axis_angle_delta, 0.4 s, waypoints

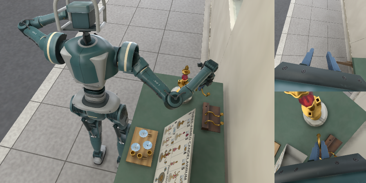R 167 -636 203, 8 9 -99, 73 -68 0, 8. L 441 218 367, 58 -9 -81, -15 -99 0, 43. Base. Camera -826 -481 1254, 63 16 -76, 23 -97 -2

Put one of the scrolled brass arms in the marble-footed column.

right position: -0.1 5.1 2.0; rotation: -0.02 0.03 -1.00 17.2; gripper: 0.0
left position: 0.0 0.0 0.0
base: 0.0 0.0 0.0
